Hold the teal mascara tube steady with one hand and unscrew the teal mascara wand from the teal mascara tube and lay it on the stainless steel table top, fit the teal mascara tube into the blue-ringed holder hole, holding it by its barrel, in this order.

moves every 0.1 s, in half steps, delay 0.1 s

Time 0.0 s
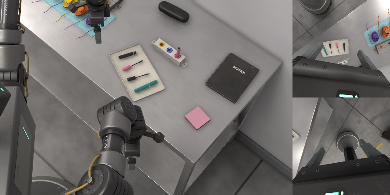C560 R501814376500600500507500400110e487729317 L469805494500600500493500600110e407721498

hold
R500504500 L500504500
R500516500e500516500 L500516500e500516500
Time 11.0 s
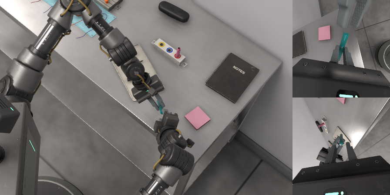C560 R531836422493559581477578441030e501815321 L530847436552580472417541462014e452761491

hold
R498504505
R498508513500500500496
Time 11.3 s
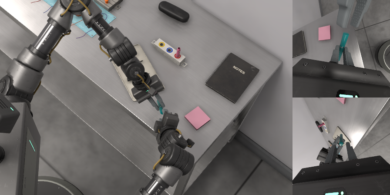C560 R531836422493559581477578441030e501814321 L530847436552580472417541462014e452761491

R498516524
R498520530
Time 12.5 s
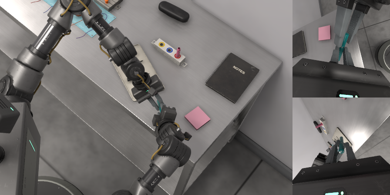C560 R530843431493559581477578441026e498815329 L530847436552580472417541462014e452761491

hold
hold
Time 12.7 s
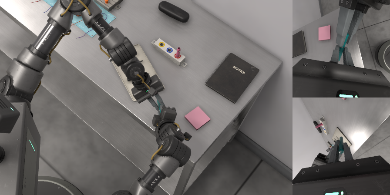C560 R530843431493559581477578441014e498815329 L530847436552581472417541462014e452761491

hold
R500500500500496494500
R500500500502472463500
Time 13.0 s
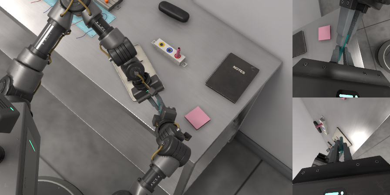C560 R530843431493559581477578441014e498815329 L530847436552581472417541462014e452761491

R500500500505446428500
R500498500506434409500 L497498499501502502500
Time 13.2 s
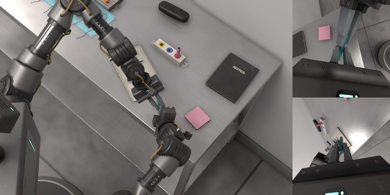C560 R530843431492559581489580441014e498814329 L530847436553580472417541462014e452761491

R499498498507432404500
R499500498507430404500
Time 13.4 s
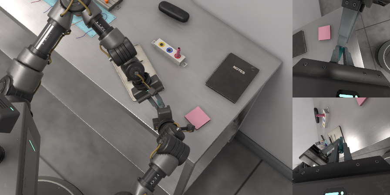C560 R530843431492559580518580443014e499813327 L530847436552580472417541462014e452761491

R500500500508432406500e510470482
R502500499507432404500
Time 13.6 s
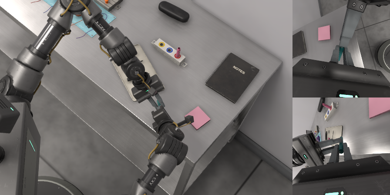C560 R530843431492559581565564459014e500811325 L530847436552581472417540462014e452761491

R500500500506430403500
R502498499507432404500
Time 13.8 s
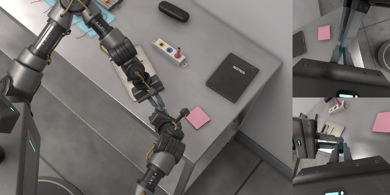C560 R530843431492559581590539480014e501807323 L530847436552581472417540462014e452761491

R500500500507430404500
R502500499507432404500
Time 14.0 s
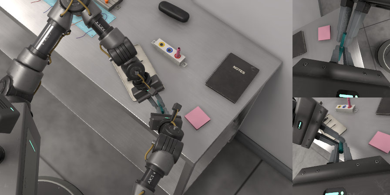C560 R530843431492559581600506505014e501805322 L530847436552581472417540462014e452761491

R502500499507432404500
R502500499507432404500
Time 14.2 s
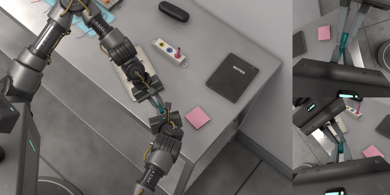C560 R530843431492559581592474529014e501802321 L530847436552581472417540462014e452761491

R502498499507432404500
R500500500507432404500
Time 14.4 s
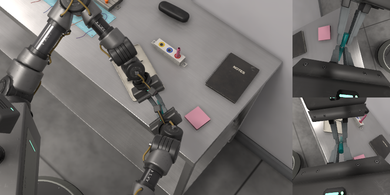C560 R530843431492559580568445548014e501799320 L530847436552581472417540462014e452761491

R501500502507432404500
R501500502509432404500e494464502
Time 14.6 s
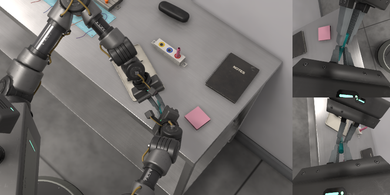C560 R530843431492559580534426558014e501795320 L530847436552581472417540462014e452761491

R502498499509432404500
R500498500507432404500
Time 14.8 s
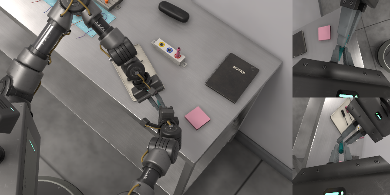C560 R530843431492559580492419558014e500792320 L530847436552581472417540462014e452761491

R501498502509432404500
R501498502509432404500
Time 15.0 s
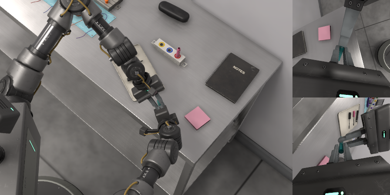C560 R530843431492559580452427549014e500788321 L530847436552581472417541463014e452761491

R501500502509432404500
R500498500509432404500e495484510 L499500498500500500500
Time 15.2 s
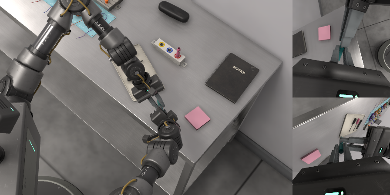C560 R530843431492559580428441536014e499786322 L530847436552581472417541463014e452761491

R500498500507430404500e498494505
R501498502508432406500e500502500
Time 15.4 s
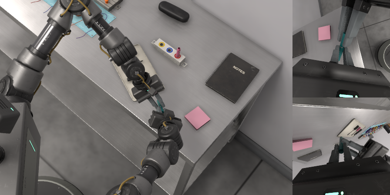C560 R530843431492559580406469514014e498784323 L530847436552581472417541463014e452761491

R501500502509430404500e501502502
R501500502509430406500e498500501
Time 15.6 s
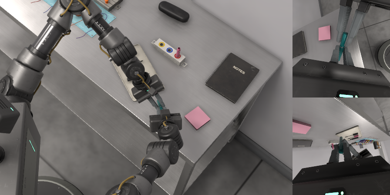C560 R530843431492559580401502489014e498784323 L530847436552581472417541462014e452761491

R500498500509430404500e501500502
R500498500508432406500e500500500
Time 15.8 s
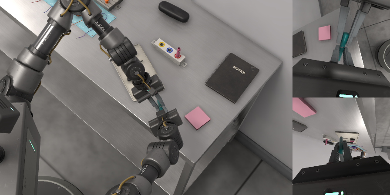C560 R530843431492559580412535466014e498783323 L530847436552581472417541462014e452761491

R500498500508432406500
R501500502509430404500
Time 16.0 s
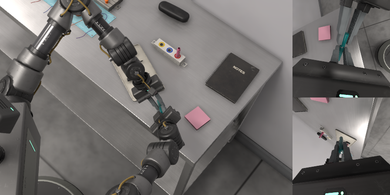C560 R530843431492559580448566446014e498783323 L530847436552581472417541462014e452761491

R501500502507434411500
R498498501505458441500
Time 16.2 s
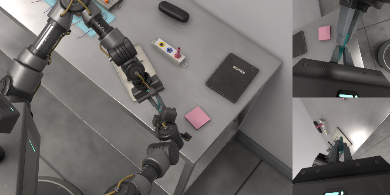C560 R530843431492559580476577441014e497782324 L530847436552581472417541462014e452761491

R498498501
R498498501501498496500
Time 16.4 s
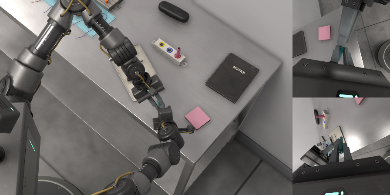C560 R530843431492559580513581442014e496780326 L530847436552581472417541462014e452761491

hold
R501500502
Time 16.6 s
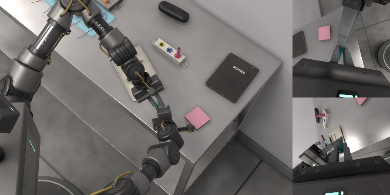C560 R530843431493559580519580443014e496780326 L530847436552581472417541462014e452761491

R501500502500500500510
hold
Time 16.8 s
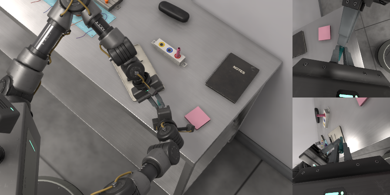C560 R530843431493559580519580443014e496780326 L530847436552581472417541462014e452761491

hold
hold
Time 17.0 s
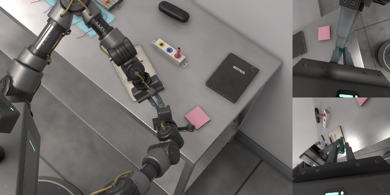C560 R530843431493559580519580443024e496780326 L530847436552581472417541463014e452761491

R499500498497516522500
R499500498496544561500
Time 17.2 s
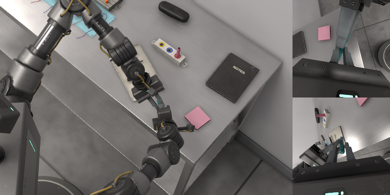C560 R530843431493559580517580443024e496780326 L530847435552581472417541463014e452761491

R500500500493566589500
R501500497493574600500
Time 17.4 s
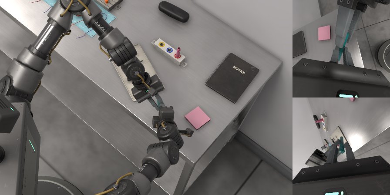C560 R530843431493559580496580441024e497781325 L530847436552581472417541463014e452761491

R499500498493572600500
R500500500493574602500
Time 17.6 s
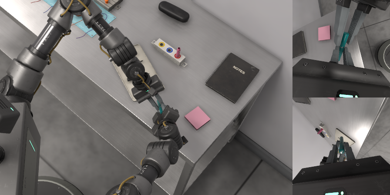C560 R530843431493559580445565448024e498784323 L530847436552581472417541463014e452761491

R500500500491574603500
R500500500491576603500
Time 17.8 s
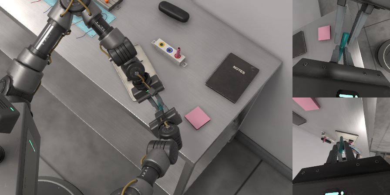C560 R530843431493559581414537465024e499787321 L530847436552581472417541463014e452761491

R500500500493574600500
R500498500491576603500
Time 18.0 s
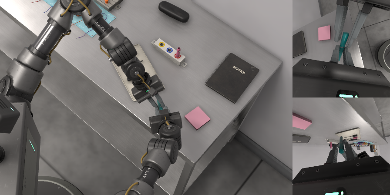C560 R530843431493559580401502489024e500790320 L530847436552581472417541463014e452761491

R499500498491574603500
R500500500493574602500
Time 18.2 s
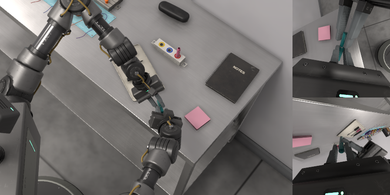C560 R530843431493559580407467516024e501794320 L530847436552581472417541463014e452761491

R500500500493574602500
R500500500491574601500
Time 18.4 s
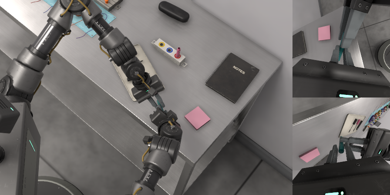C560 R530843431492559581424444534024e501797320 L530847436552581472417541463014e452761491

R498500501491574603500
R498500501493574600500
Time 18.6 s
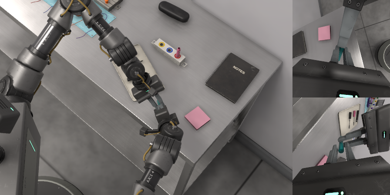C560 R530843431492559580470422555024e501801321 L530847435552581472417541463014e452761491

R500500500491576603500
R499500498491574601500
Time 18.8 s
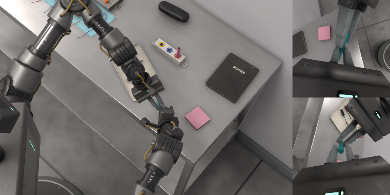C560 R530843431493559581504419559024e501805322 L530847436552581472417541463014e452761491

R500500500493572600500
R500500500493572600500
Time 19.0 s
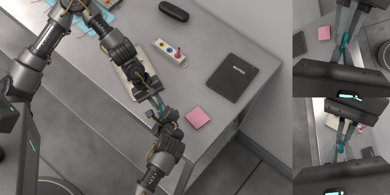C560 R530843431493559580556436552024e501808323 L530847436552581472417541463014e452761491

R500500500491574601500
R498500501491576603500
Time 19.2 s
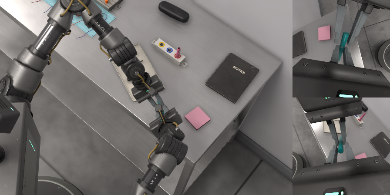C560 R530843431493559581579455540024e500811325 L530847436552581472417541463014e452761491

R498500501493574602500
R499500498493574602500
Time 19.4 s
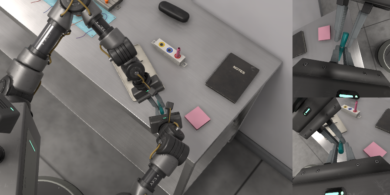C560 R530843431493559580598489517024e499813327 L530847436552581472417541463014e452761491

R500500500491574601500
R500500500491574601500
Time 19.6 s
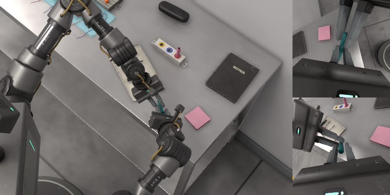C560 R530843431493559581593533484024e498815329 L530847436552581472417541463014e452761491

R498500501493574602500e497508510
R499500498493574602500e500504500
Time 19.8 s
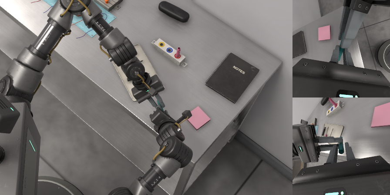C560 R530843431493559580568562461024e497816331 L530847436552581472417541463014e452761491

R499498498494558580476
R500498500497530541500
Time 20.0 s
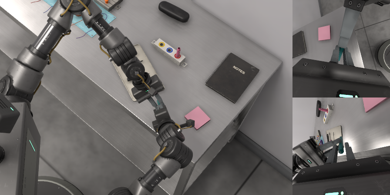C560 R530843431492559580531578446024e497817331 L530847436552581472417541463014e452761491

hold
hold
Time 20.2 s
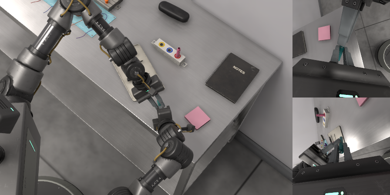C560 R530843431492559581519580443015e497817331 L530847436552581472417541463014e452761491

R500500500501484478500
R500500500504456439500
